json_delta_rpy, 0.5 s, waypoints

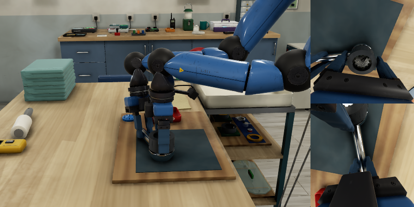R 598 -177 31, -7 30 -95, 98 21 0, 24. L 569 -46 66, 0 0 -100, 10 99 0, 84. Base. Camera 734 749 473, -17 -92 -34, -98 18 -1

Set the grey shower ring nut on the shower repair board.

{"right": {"position": {"x": -0.1, "y": 0.0, "z": 0.6}, "rotation": {"roll": 0.1, "pitch": -0.1, "yaw": 0.0}, "grip": 0.13}, "left": {"position": {"x": -0.3, "y": 0.2, "z": 0.2}, "rotation": {"roll": 0.0, "pitch": 0.0, "yaw": -60.3}}, "base": {"forward": 0.1, "left": 0.1, "turn_left": 0.0}}
